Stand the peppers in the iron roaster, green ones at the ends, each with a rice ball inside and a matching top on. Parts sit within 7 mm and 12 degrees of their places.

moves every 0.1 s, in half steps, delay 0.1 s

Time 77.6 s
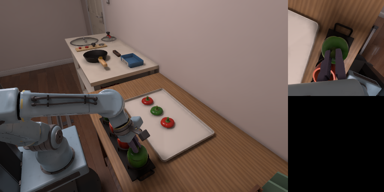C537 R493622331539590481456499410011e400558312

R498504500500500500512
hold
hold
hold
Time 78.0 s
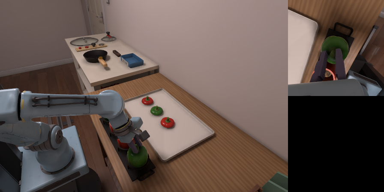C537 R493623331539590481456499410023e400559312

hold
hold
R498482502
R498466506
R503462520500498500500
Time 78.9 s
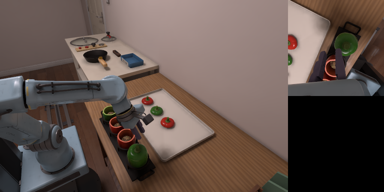C537 R498614345540590484464500407023e405556319

R547504591502480500500e571510520
R549512589502478500500e575516516
R551516587500478500500e579518520
R553522587500478500500e581522525
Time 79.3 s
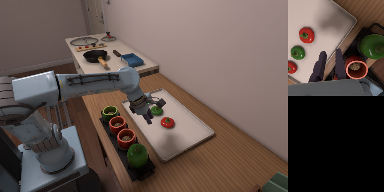C537 R509616364542590491479500402023e421559323

R553528583500480500500e581528527
R554536577500482498500e579532526
R552544571500482498500e577536524
R547548551502486500500
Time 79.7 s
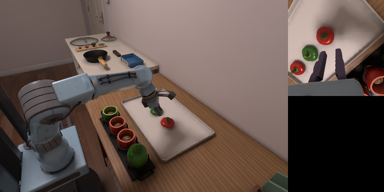C537 R521624381543590496493499400023e439565330

R540550532502490500500
R527544514500494500500
R516532503
R508516500
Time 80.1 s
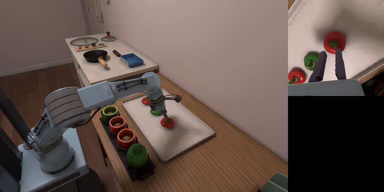C537 R528633385542591499498500400023e448571331

hold
R500500500
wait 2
R500502498
R500506498
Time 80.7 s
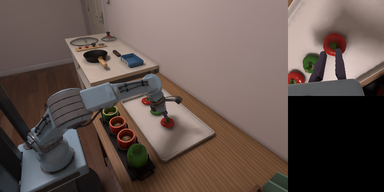C537 R528634385543590499498500400023e448572331

R502512498
R506518500
R510522501
R510522501
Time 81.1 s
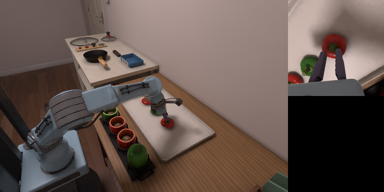C537 R529637385543590499498500400023e450573331

R508516498
R506510500
R502504500
hold
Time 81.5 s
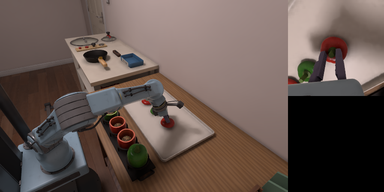C537 R530640385543590499498500400023e451574331

hold
R500500500500500500487
hold
hold
hold
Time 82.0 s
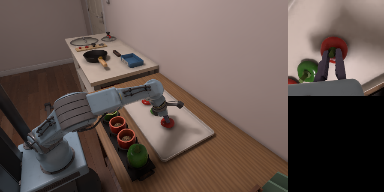C537 R530640385543590499498500400012e451574331

hold
R500500500500500500497
hold
hold
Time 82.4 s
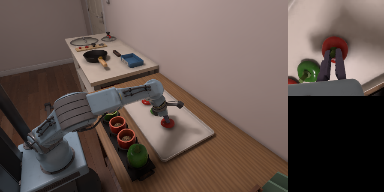C537 R530640385543590499498500400011e451574331

R500488500e498502496
R500474500
R500462500
R496454498
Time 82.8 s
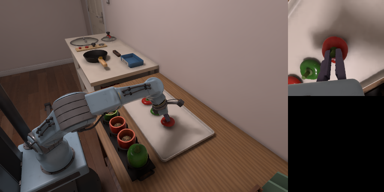C537 R530635385543590499498500400011e450573331

R479454485500502500500
R456456469500506500500
R434460454500510500500e428460470
R421464446500512500500e414458465
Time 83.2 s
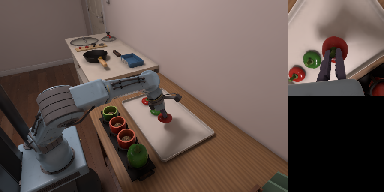C537 R522626379543590497494500400011e439566328

R415468441500514500500e406456469
R415470443500516500500e401460476
R415472441500516502500e406476467
R415474439500516502500e412492455
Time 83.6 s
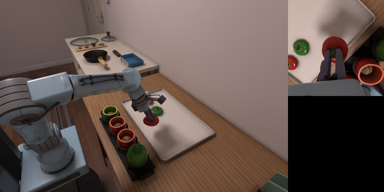C537 R503619367542590493483500401011e418558321

R417478441500516500500e412494457
R417482443500514500500e408494467
R427490450500510500500e411494479
R440502457500508502500e429500482
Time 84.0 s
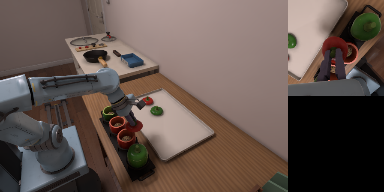C537 R486615355542590489473501404011e399557314

R463516474
R487528489
R500526500
R500516500
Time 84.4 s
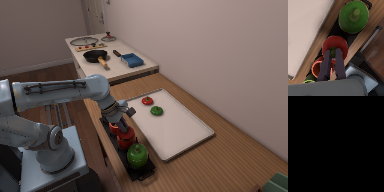C537 R481619352541590488472500404011e395558312

hold
R500502500
hold
hold
R500504502
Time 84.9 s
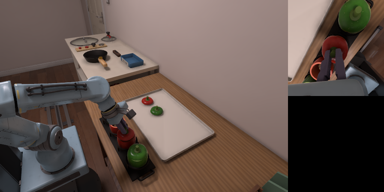C537 R481620352541591488472500404011e395558312

R502510502
R502510500
R500508500
R500506500
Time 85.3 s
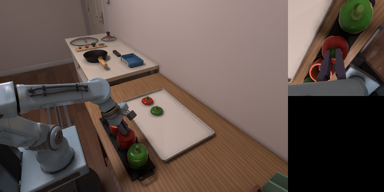C537 R481622352541591488472500404011e396558312

R500504500500500500511
hold
hold
hold
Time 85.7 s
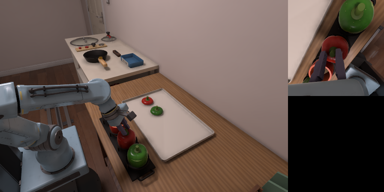C537 R481623352541591488472500404022e396558312

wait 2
R498484500
R496468506
R499466524500496500500
R505470546500492500500
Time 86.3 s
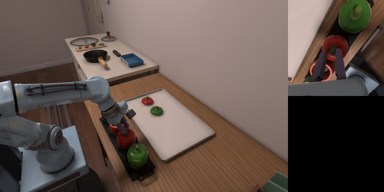C537 R481618353541590488472500404022e395558313

R514482573500486500500
R521494593500482500500
R524502602500478500500
R526506604500476500500
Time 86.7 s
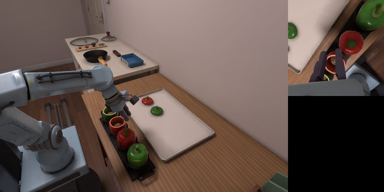C537 R484615370542590493483500401022e404554321

R526512604500474500500
R526514600500474500500
R527516598502474500500
R527518596500474500500
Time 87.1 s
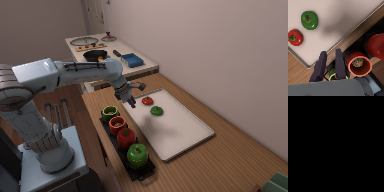C537 R490618392542591501502500400022e419554333

R527520596500474500500
R529524598500474500500
R531528596502476500500e584532545
R531532594502478500500e584538547
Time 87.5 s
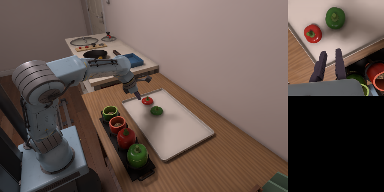C537 R496623413541591508521499402022e435558343

R532538578500482500500e574536544
R529540562500486500500e560534537
R522536535
R515530513
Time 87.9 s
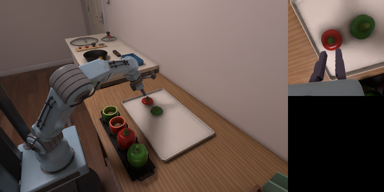C537 R503631429539591513533500405022e448565352

R508518502
hold
hold
hold
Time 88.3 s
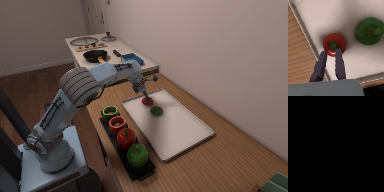C537 R504634430540591514533500405022e449566352

R500502498
R500506500
R502512500
R506516502
R510520503
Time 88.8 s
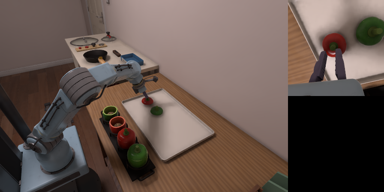C537 R504636430540591514533500405022e450567353

R510520505
R506516502
R504510500
hold
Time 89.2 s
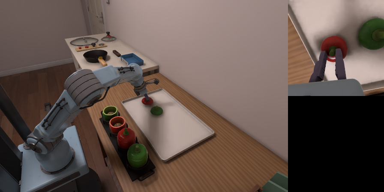C537 R506640430540591514533500405022e452569353

hold
R500500500500500500488
hold
hold
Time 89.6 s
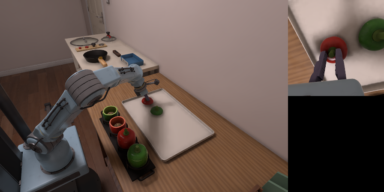C537 R506640430540591514533500405017e453569353

hold
R500500500500500500497
hold
hold
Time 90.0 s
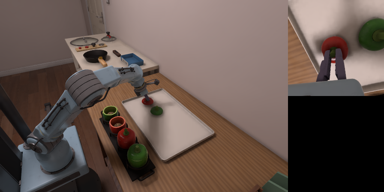C537 R506640430540591514533500405011e453569353

hold
R500488500
R500476500
R500462500
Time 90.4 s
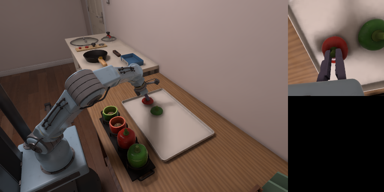C537 R506637430540591514533500405011e452568353

R498456496e486488493
R485454477500502500500e473482478
R473460454500504500500
R460466436500506500500
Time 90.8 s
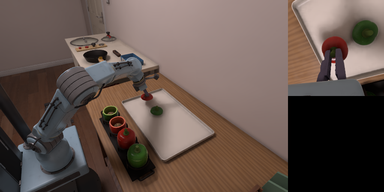C537 R503628425540591513531500405011e445564349

R452468423500508500500
R449470417500510500500e421468444
R451474417500512502500e430482434
R451478415500512502500e448502419
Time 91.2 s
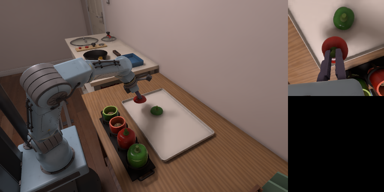C537 R493622408541591510524500403011e429557336

R449476413500512500500e447506417
R447476411500512500500e432506422
R447478413498512500500e426508430
R447482411498512500500e426514428
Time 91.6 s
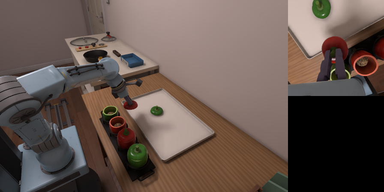C537 R481617389542591507516500401011e415559319

R449486413500510500500e428520430
R454494423500508502500
R463504438500506502500
R478518463
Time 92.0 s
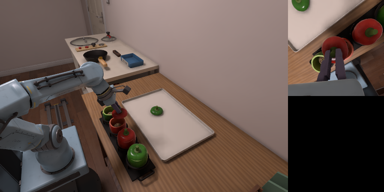C537 R471615373541591504510500401011e401563306

R491526485
R500524500
R500516500
R502508500
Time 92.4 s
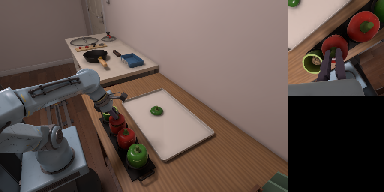C537 R470620371541591504510500400011e401565304

hold
R500500500
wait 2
R500504500
R500510500
R500512500
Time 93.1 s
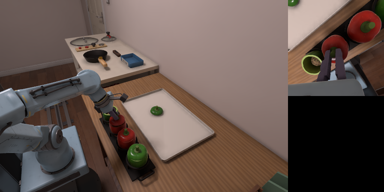C537 R470621371541591504510500400011e402565304

R500510500
R500506500
R500504500500500500512
hold
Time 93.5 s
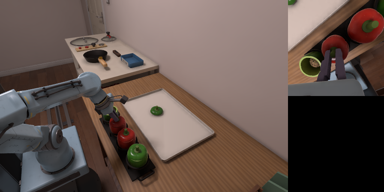C537 R470623371541591504510500400011e402565304

hold
hold
hold
hold
R496484500
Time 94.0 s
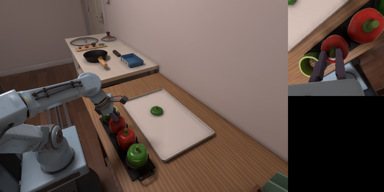C537 R470623371541591504510500400023e402565304

R494466500
R502458506
R513458517
R534470534500498500500
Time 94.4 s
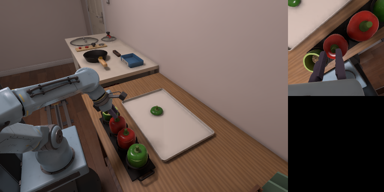C537 R470616372541591504510500400023e401563305

R555486549
R569504560500498500500
R571516560
R573524558500498500500
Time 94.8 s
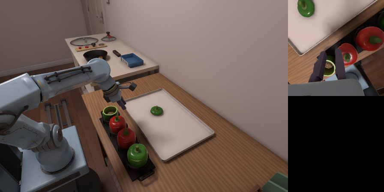C537 R482614383541591505511500401023e414559318

R573528558500496500500
R573532558500496498500
R573536558
R573540556500496498500e588528545
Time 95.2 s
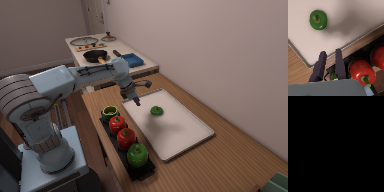C537 R498620395541591505513499401023e430560331

R569542552e586536537
R562542544502498500500
R550540535
R533536518
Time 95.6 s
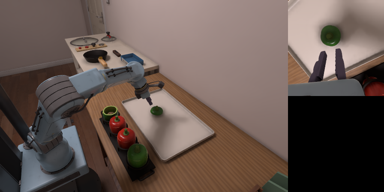C537 R512629406541591506515500401023e446567338

R520532507
R508518502
hold
hold
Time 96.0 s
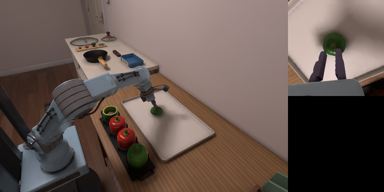C537 R516634407541591506515500401023e449569339

hold
R504510500
R508520500
R510526501
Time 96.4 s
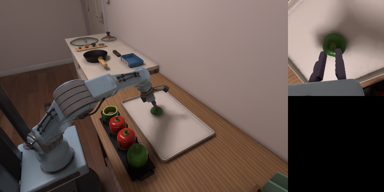C537 R517636407541591506515500401023e450570339

R510522501
R508516500
R504510502
R502506500
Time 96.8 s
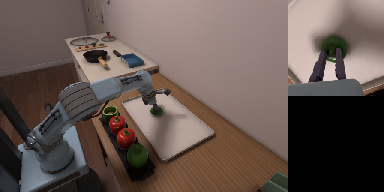C537 R518640408541591506515500401023e453572340

hold
hold
R500500502500500500487
hold
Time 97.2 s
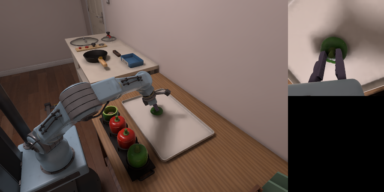C537 R518640408541591506515500401022e453572340

R500500500
hold
hold
hold
R500488500500500500497
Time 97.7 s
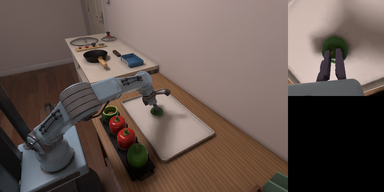C537 R518640408541591506515500401011e453572340

R500474500e494496498
R500460500
R496456500500498500500
R472454492
